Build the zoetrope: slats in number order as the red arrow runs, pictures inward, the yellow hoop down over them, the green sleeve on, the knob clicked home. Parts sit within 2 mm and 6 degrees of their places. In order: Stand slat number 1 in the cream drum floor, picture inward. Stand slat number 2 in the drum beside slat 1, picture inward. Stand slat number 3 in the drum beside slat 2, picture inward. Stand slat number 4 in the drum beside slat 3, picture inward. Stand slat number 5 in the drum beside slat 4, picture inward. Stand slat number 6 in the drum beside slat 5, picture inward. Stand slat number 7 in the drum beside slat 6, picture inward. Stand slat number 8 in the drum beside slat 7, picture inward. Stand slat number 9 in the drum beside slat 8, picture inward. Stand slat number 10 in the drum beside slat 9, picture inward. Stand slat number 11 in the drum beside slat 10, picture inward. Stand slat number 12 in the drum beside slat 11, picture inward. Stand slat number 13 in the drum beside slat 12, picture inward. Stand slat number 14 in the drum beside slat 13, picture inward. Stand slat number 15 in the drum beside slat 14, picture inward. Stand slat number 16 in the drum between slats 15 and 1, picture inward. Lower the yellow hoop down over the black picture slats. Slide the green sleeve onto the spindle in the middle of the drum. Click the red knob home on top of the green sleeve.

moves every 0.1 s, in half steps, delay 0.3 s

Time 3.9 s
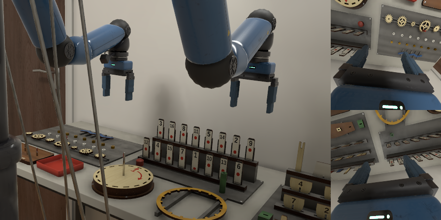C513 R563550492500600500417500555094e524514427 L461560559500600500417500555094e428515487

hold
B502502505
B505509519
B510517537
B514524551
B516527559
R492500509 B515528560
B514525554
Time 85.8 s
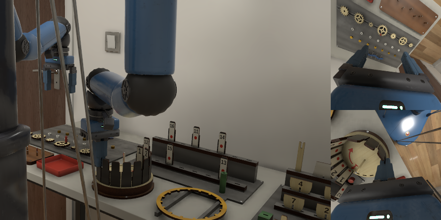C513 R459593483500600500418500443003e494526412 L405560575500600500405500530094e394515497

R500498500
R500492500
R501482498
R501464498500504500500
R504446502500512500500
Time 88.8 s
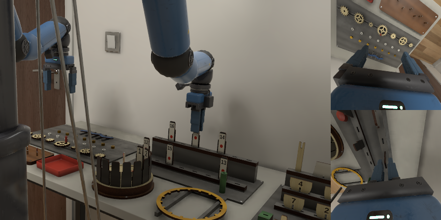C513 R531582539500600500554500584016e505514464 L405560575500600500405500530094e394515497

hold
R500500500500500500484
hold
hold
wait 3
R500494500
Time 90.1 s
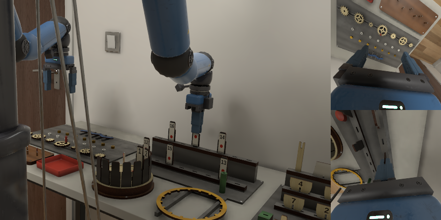C513 R531581539500600500554500584003e505514464 L405560575500600500405500530094e394515497

R449466467500456500500
R430480456500438500500
R413492444498422499500
R401498437498412499500
R397500435499408502500
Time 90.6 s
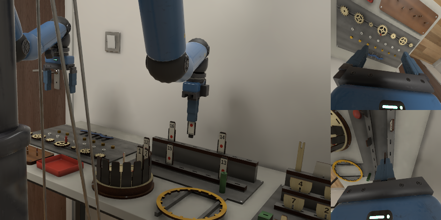C513 R522570534500600501530499595003e499519455 L405560575500600500405500530094e394515497

R396500433499406502500
R396502433499406502500
R396502434497406501500
R396508434500406500500
R394520434500404500500
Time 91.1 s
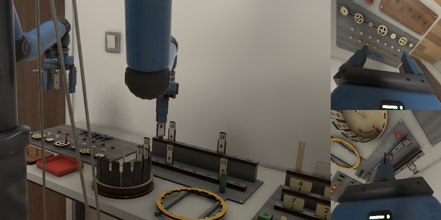C513 R495569516500600501448500585003e491525435 L405560575500600500405500530094e394515497

R399536436499410502500
R410554441499418502500
R427564448499432502500
R445564461499450502500
R465554476499468502500
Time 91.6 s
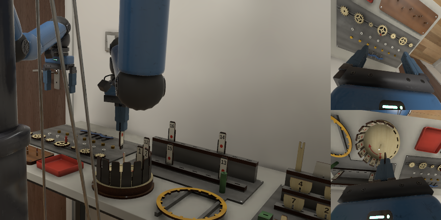C513 R467575498501600501401500514003e490526421 L405560575500600500405500530094e394515497

R481536487499484502500
R493520497
R498510499500500500500
hold
hold
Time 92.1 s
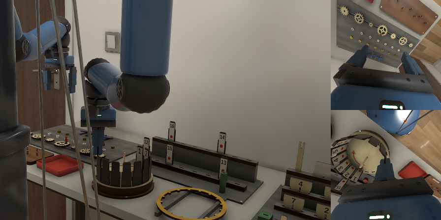C513 R456589490500600500402500479003e491526419 L405560575500600500405500530094e394515497

R500502500
R500506500
R500508500
R500510500
R500514500
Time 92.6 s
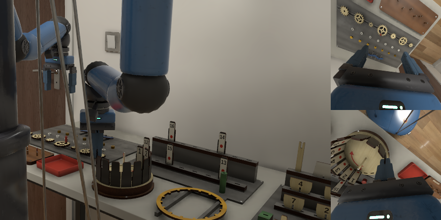C513 R456590490500600500402500479003e491526419 L405560575500600500405500530094e394515497

R500516500
R500510500
hold
hold
R500500500500500500513
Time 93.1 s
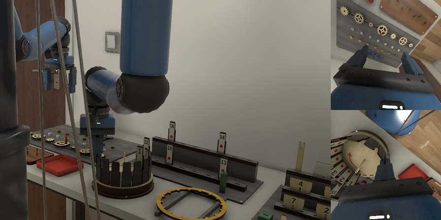C513 R456593491500600500402500479003e491526419 L405560575500600500405500530094e394515497

hold
hold
hold
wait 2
R500494500
R500486500
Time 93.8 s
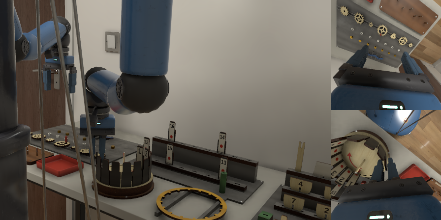C513 R456593491500600500402500479016e491526419 L405560575500600500405500530094e394515497

R500470500
R500450500
R507434510500494500500
R516426522500488500500
R529432543500480500500
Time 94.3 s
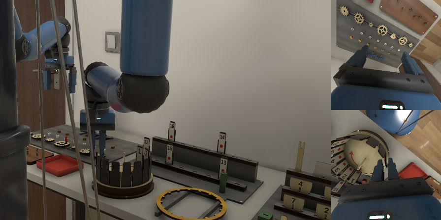C513 R456585491500600500402500478016e491526419 L405560575500600500405500530094e394515497

R542448564500472500500
R553466582501464498500
R563484595501458498500
R568496604501454498500
R570502605501452498500
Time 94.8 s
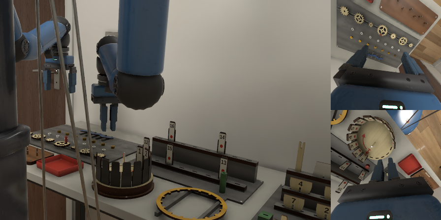C513 R467570507500600500411500454016e488526429 L405559575500600500405500530094e394515497

R566514599501454498500
R559532589501460498500
R548552574500466500500
R535572555502474501500
R520578533503484499500
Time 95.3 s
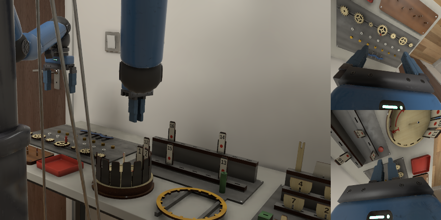C513 R485575534500600499437499422016e488521453 L405560575500600500405500530094e394515497

R509574515
R502558505
R498538499
R499520497
R498508499
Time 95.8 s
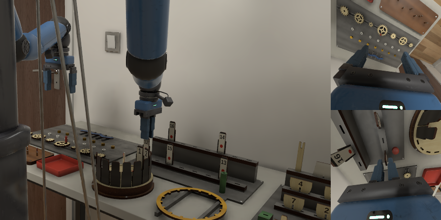C513 R489592541500600500446500416016e490516463 L405560575500600500405500530094e394515497

hold
hold
hold
R500500500500498500484
hold
R500498500500500500500
